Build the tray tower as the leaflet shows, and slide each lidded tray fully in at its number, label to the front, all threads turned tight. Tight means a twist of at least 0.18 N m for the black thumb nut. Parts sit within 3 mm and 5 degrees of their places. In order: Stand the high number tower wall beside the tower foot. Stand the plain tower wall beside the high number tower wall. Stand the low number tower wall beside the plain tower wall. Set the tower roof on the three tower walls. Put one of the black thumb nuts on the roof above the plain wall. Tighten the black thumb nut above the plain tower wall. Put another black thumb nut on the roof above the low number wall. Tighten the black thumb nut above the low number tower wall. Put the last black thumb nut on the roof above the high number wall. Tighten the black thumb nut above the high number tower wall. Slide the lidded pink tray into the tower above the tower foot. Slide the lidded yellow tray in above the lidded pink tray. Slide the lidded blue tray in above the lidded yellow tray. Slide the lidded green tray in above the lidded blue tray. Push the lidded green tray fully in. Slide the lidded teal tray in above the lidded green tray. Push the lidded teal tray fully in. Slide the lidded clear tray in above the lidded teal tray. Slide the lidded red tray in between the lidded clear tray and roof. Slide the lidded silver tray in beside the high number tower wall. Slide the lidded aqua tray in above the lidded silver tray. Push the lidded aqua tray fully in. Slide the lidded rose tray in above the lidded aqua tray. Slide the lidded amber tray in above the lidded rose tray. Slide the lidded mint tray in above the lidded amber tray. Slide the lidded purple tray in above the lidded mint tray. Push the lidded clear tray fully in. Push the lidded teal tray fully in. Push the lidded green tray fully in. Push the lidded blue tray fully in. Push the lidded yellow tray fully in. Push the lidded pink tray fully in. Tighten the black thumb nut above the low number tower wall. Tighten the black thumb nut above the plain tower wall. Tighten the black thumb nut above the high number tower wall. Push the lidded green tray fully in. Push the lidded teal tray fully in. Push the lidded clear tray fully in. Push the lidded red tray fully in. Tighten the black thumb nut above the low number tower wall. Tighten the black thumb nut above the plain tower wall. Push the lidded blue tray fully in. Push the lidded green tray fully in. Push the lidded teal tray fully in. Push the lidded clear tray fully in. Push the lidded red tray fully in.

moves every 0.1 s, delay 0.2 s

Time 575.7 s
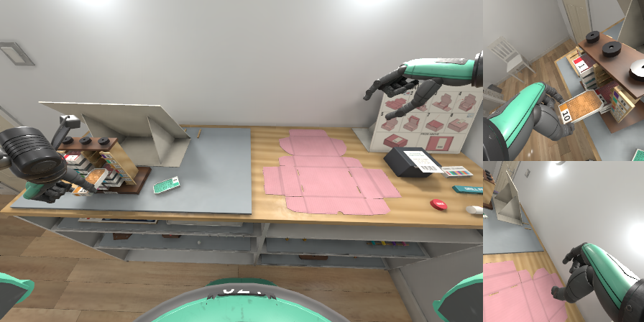C548 R584553344478594526440466572035t515512624i515581625m507544574r490540566l479539560e625519233 L385598313507599515600494499027t515482624i515425625m506455563r490458556l478458551e370527232 E500545

L497500509
L498499511
L500499512
L501500511
L501500508
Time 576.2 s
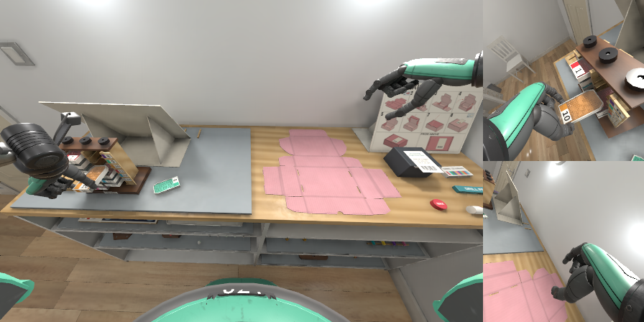C548 R584553344478594526440466572035t515512624i515581625m507544574r490540566l479539560e625519233 L384598316506598516600493500027t515482624i515425625m506455563r490458556l478458551e370530234 E500545

L499499504501500500500
hold
hold
hold
L501500504
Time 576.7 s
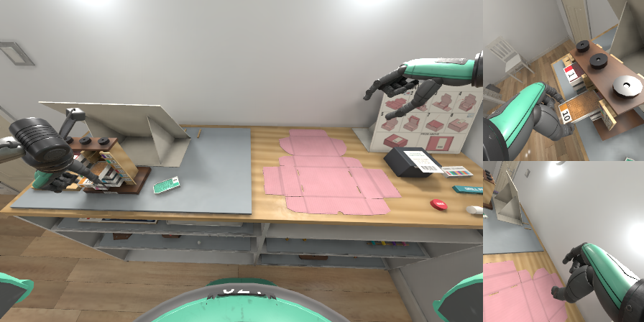C548 R584553344478594526440466572035t515512624i515581625m507544574r490540566l479539560e625519233 L384598320507598517600493499027t515482624i515425625m506455563r490458556l478458551e370532236 E500545

L501500508
L500501513
L500501516501500500500
L501501513
L500500508t502484497i501515497r500499500
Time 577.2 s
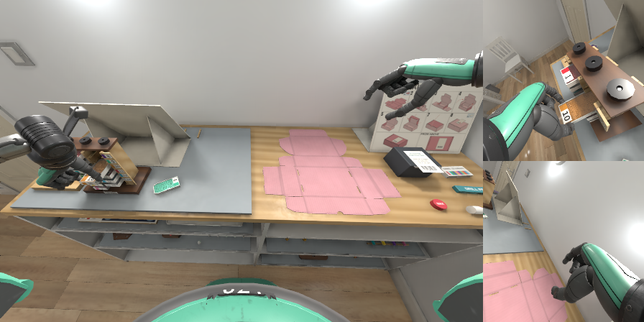C548 R584553344478594526440466572035t515512624i515581625m507544574r490540566l479539560e625519233 L384598323507598517600493499027t515482624i515425625m506455563r490458556l478458551e370535239 E500545

L500500504t501495499i501505499r500499500
Lt500501500i500499500r500501500
Lt500501500i500499500r500501500
Lt500502500i500498500
Lt500502500i500498500
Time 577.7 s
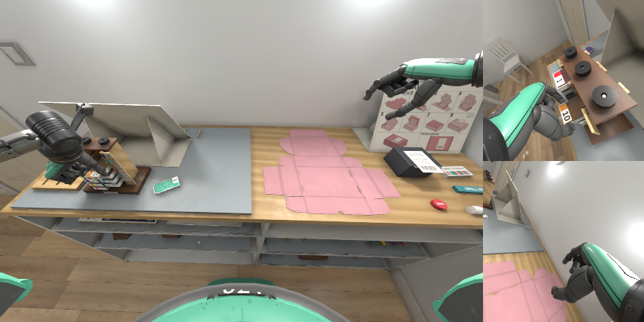C548 R584553344478594526440466572035t515512624i515581625m507544574r490540566l479539560e625519233 L384598327507598517600493499029t516484624i515424625m506455563r490457556l478458551e370539242 E500545

Lt500505500i500494500m500500502r500500501l500501501
Lm500501506r500502503
Lr500501506l500501504
Lm500500506r500501504l501501504
Lm500500506r500500503l501501506
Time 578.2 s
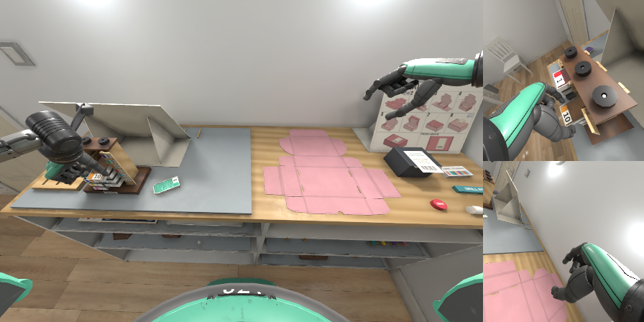C548 R584553344478594526440466572035t515512624i515581625m507544574r490540566l479539560e625519233 L384598327507598517600493499036t515488624i515418625m506456565r490459557l478459551e370539242 E500545

Lr500500502
Lr500500502l500501504
Lm500500501r500500502l500500502
L500500499r500500502
L500501495r500500502
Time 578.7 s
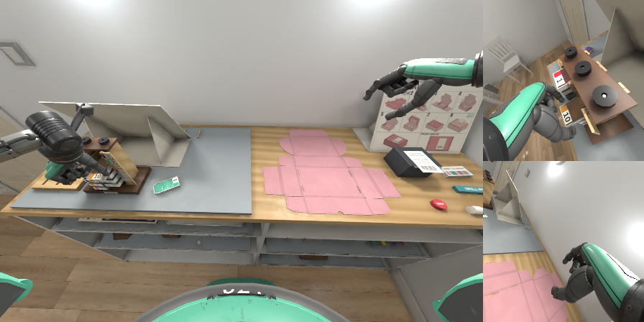C548 R584553344478594526440466572035t515512624i515581625m507544574r490540566l479539560e625519233 L384598327507598517600493499038t515490624i515417625m506456574r490460563l478461559e370539242 E500545

L500502489r500500502
L501504485
L504505483500500501500
L511505488500501503500
L518503495500502505500
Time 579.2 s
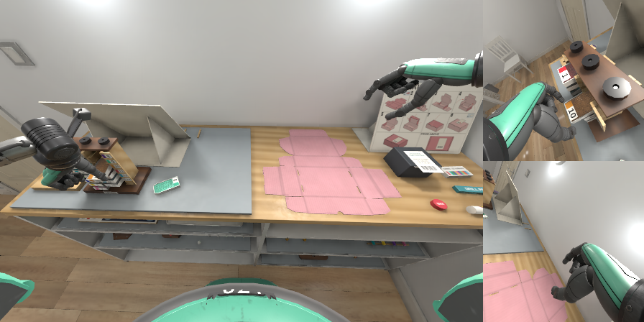C548 R584553344478594526440466572035t515512624i515581625m507544574r490540566l479539560e625519233 L384600322506598518600494499038t515490624i515417625m506456574r490460566l478461559e370536239 E500545

L517502504500501504500
L511501509500501503500
L505499513
L502498515
L500497515
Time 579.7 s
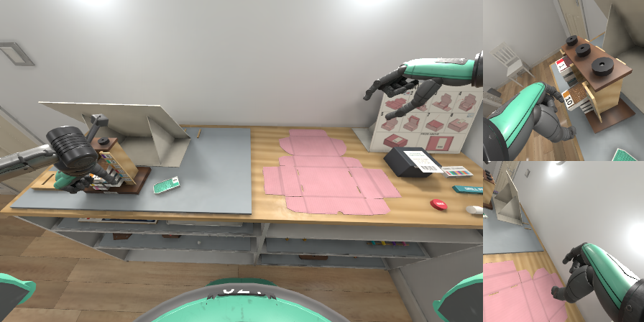C548 R584553344478594526440466572035t515512624i515581625m507544574r490540566l479539560e625519233 L391601323500598517600500497038t515490624i515417625m506456574r490460566l478461559e371541243 E500545

L500496513
L500497508
L500499504
L500500500
L500500497
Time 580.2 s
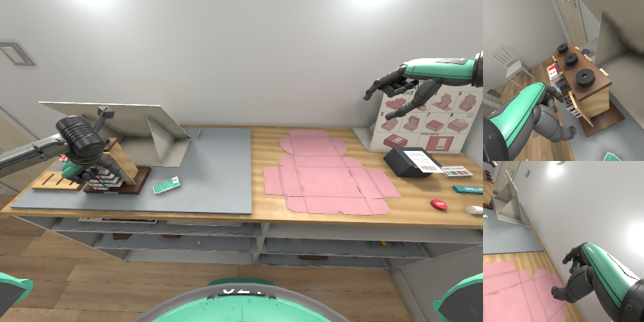C548 R584553344478594526440466572035t515512624i515581625m507544574r490540566l479539560e625519233 L391600329500598517600500497038t515490624i515417625m506456574r490460566l478461559e372545247 E500545

L500500495
L500500493
L500497487
L499493481
L499491480
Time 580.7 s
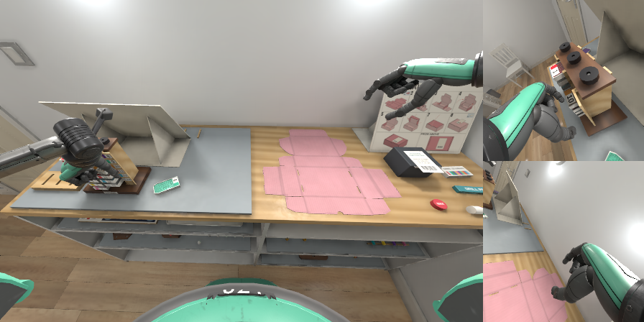C548 R584553344478594526440466572035t515512624i515581625m507544574r490540566l479539560e625519233 L391600326500598518600500497038t515490624i515417625m506456574r490460566l478461559e372544246 E500545

L500492484
L500495491
hold
hold
hold
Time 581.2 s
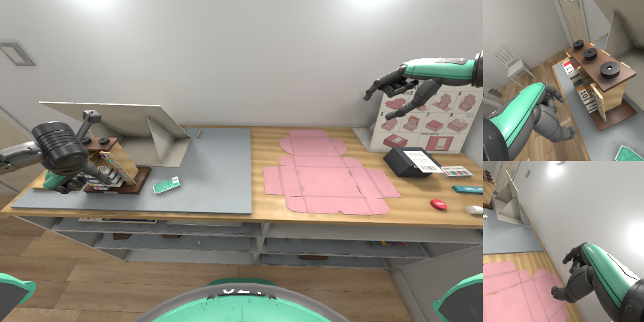C548 R584553344478594526440466572035t515512624i515581625m507544574r490540566l479539560e625519233 L391596319500598518600500497038t515490624i515417625m506456574r490460566l478461559e370536240 E500545

L505502500499502500500
L512504500498506500500i500499500
L522509500496512501500
L531513500494516501500t500501500
L538516501493520502500
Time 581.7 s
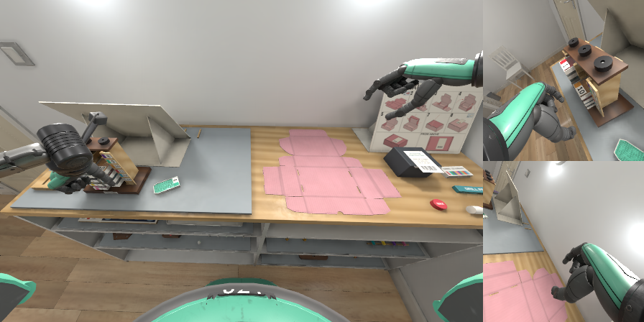C548 R584553344478594526440466572035t515512624i515581625m507544574r490540566l479539560e625519233 L396599319501599514599501488039t515490624i515416625m506456574r490460566l478461559e370539241 E500545

L543518501492523502500i500499500
L546519502492524503500e510527523
L546519503493524504500
L544519508493524504500
L541519514493523505500
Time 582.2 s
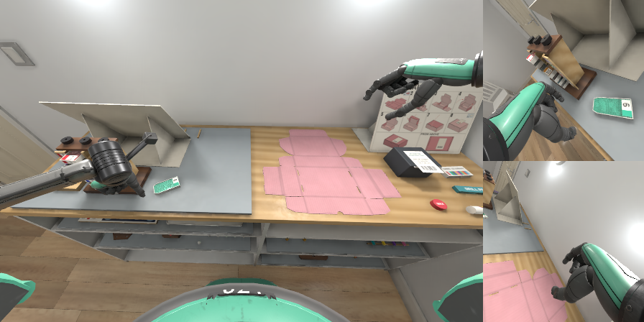C548 R584553344478594526440466572035t515512624i515581625m507544574r490540566l479539560e625519233 L417608319500600501588501453040t515491624i515416625m506456574r490460566l478461559e374550250 E500545

L534516524494523505500
L526514532495523505500
L516511535496522506500
L509508534497519505500
L503504527498513503500
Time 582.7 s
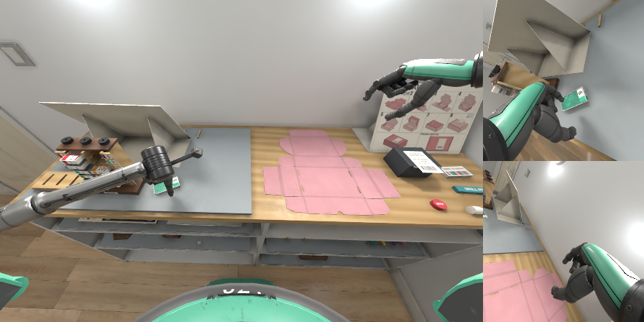C548 R584553344478594526440466572035t515512624i515581625m507544574r490540566l479539560e625519233 L434617330488599491560500420040t515491624i515415625m506456574r490460566l478461559e384564264 E500545

L500501517499508502500
L499500508500504501500
hold
hold
hold
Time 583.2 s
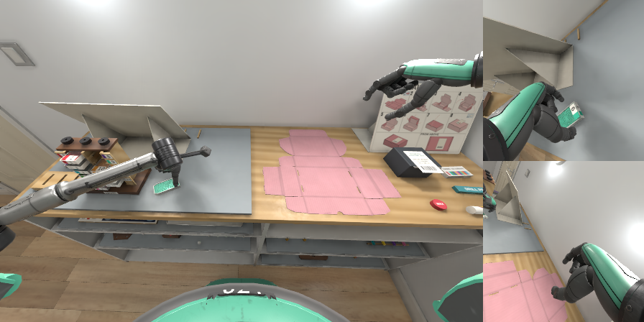C548 R584553344478594526440466572035t515512624i515581625m507544574r490540566l479539560e625519233 L436618340481598490544500410040t515491624i515415625m506456574r490460566l478461559e388565270 E500545

L499504501
L498508503500499500500e500499502
L496514504500498500500
L495517504
L497518502
L498516500t500497500i500503500
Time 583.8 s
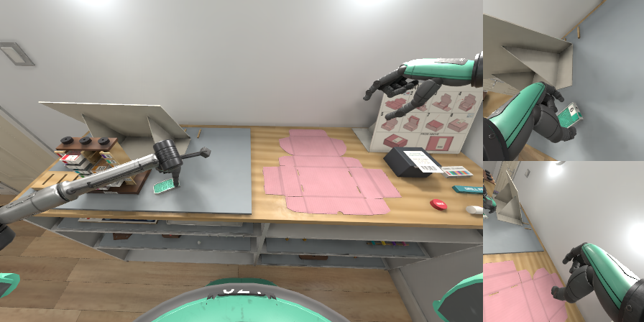C548 R584553344478594526440466572035t515512624i515581625m507544574r490540566l479539560e625519233 L435622341481598490545500411040t515491624i515415625m506456574r490460566l478461559e389565270 E500545

L499512499t500495500i500505500
L500508500i500505500
Lt500496500i500505500
Lt500497500i500505500
Lt500497500i500505500
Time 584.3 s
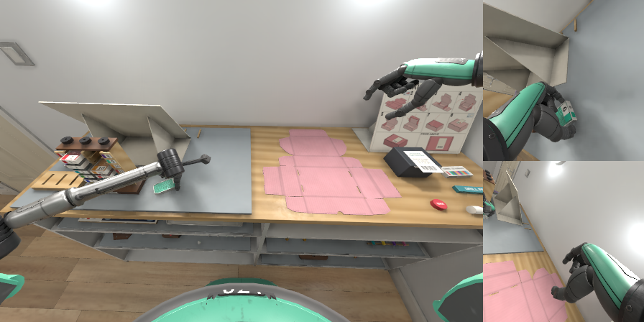C548 R584553344478594526440466572035t515512624i515581625m507544574r490540566l479539560e625519233 L434629342481598490546500411034t515487624i515420625m506456574r490460566l478461559e390568270 E500545

Lt500497500i500505500
Lt500498500i500503500
Lt500490499i501509499m500500498r500500498l501500499
L500498499t501482497i502516497m500500497r500500497l501500497
L500495500t501480496i502519496m500500497
L500488500t501479496i502521495m500500497r500500497
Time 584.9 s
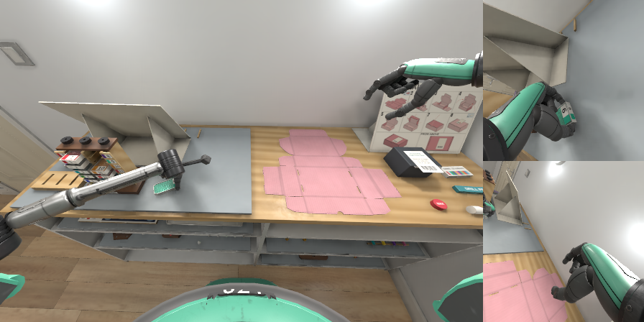C548 R584553344478594526440466572035t515512624i515581625m507544574r490540566l479539560e625519233 L434629342481598490546500411029t515484624i515425625m506456573r490460566l479461559e390568270 E500545

L500483500m500500497r500500497l500500498
L500484500m500500497l501500498
L499488500i503521495m500500497r500500497l501499498
Lm500500497l500499498
L500498500
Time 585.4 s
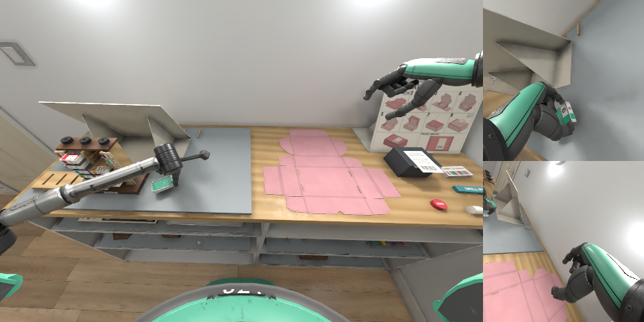C548 R584553344478594526440466572035t515512624i515581625m507544574r490540566l479539560e625519233 L434623342481598490546500411027t515483624i515425625m506456568r490460561l479461555e389566270 E500545

Lm500500497r500499497l500500498
hold
L500499500
L502497500500503500500t502479496m500499499r500499499l500499499
L505494500500507500500
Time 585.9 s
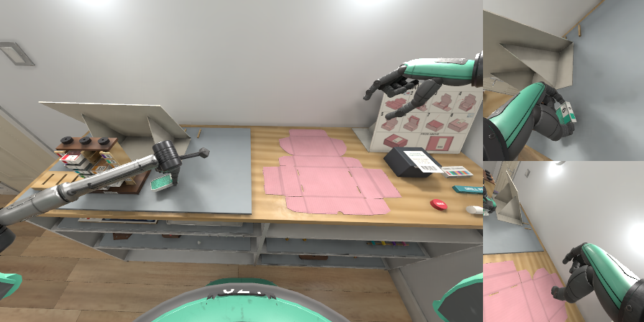C548 R584553344478594526440466572035t515512624i515581625m507544574r490540566l479539560e625519233 L434622342481598490546500411027t515483624i515425625m507456564r490459557l479460552e389566270 E500545

L508488498500512501500
L510483496500518501500r499499499l500499499
L508479492500523502500
L504477487499526502500
L500477482499527501500
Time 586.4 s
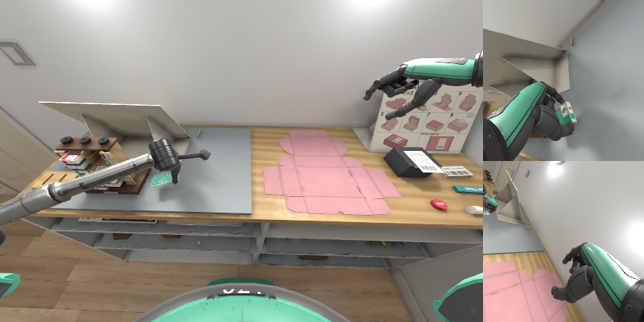C548 R584553344478594526440466572035t515512624i515581625m507544574r490540566l479539560e625519233 L437617341479598494529500404027t515483624i515425625m507455563r490458556l478459551e386563268 E500545

L496477479500527501500
L493478478500527501500
L491479478500527501500
L490479477500527501500
L489480477500527501500
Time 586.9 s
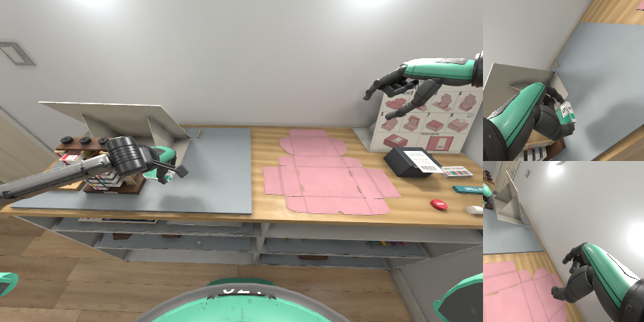C548 R584553344478594526440466572035t515512624i515581625m507544574r490540566l479539560e625519233 L436605332475597505480500402027t515483624i515425625m507455563r490458556l478458551e375550255 E500545

L489481478500526501500
L489482479500524501500
L490483481501523501500
L489485483501521500500e503478468
L489488484500519500500
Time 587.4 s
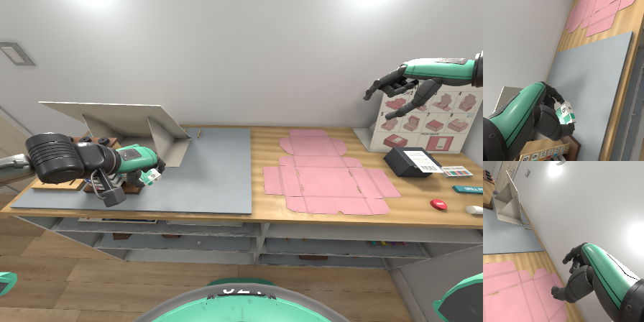C548 R584553344478594526440466572035t515512624i515581625m507544574r490540566l479539560e625519233 L431595321478596517436499423027t515483624i515425625m507455563r490458556l478458551e370531234 E500545

L489488486500517500500
L489489487500517500500
L488490488500517500500
L486490488501518501500
L484491488501519501500
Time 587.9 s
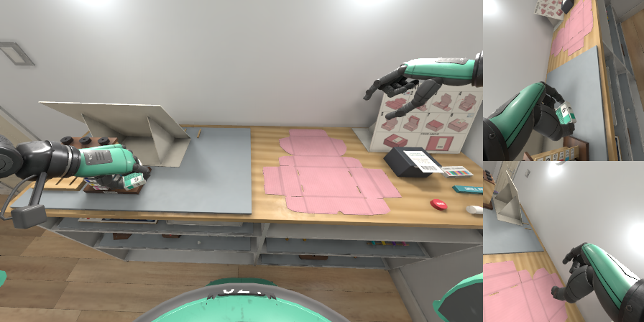C548 R584553344478594526440466572035t515512624i515581625m507544574r490540566l479539560e625519233 L426587313485595526414500450027t515483624i515425625m507455563r490458556l478458551e372522219 E500545

L479492489501521500500
L475494490500522500500
L469498494501519500500
L463503498501515500500
L457510504500510500500
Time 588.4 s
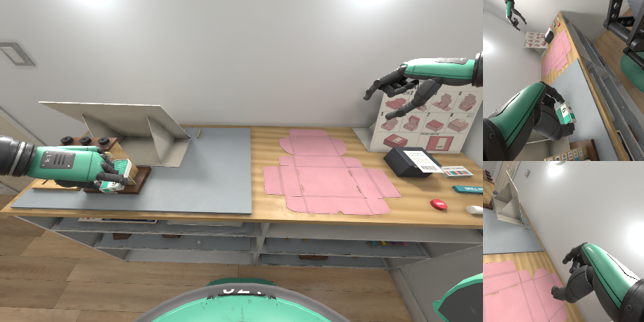C548 R584553344478594526440466572035t515512624i515581625m507544574r490540566l479539560e625519233 L415583307496595532401500487027t515483624i515425625m507455563r490458556l478458551e373522212 E500545

L454515509
L457517511
L463515511500501501500
L473511509
L483507506
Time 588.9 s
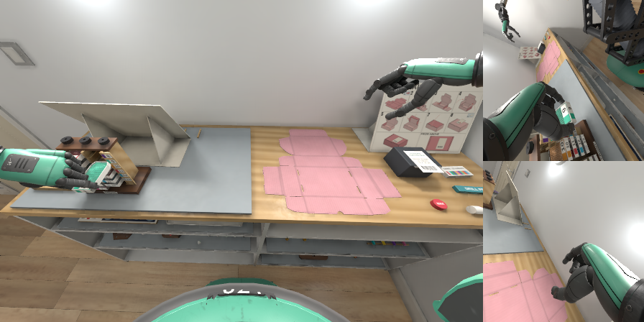C548 R584553344478594526440466572035t515512624i515581625m507544574r490540566l479539560e625519233 L394588309500594533400501499027t515483624i515425625m507455563r490458556l478458551e372525216 E500545

L493503502
hold
L500500500
hold
L499500500499500501500
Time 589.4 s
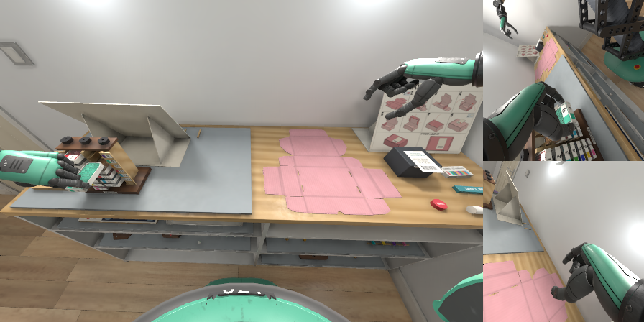C548 R584553344478594526440466572035t515512624i515581625m507544574r490540566l479539560e625519233 L386592312500594533400500500027t515483624i515425625m507455563r490458556l478458551e371527220 E500545

L496499501497500502500
L493499501495500503500
L495499501
L498499500498500501500
L500499500
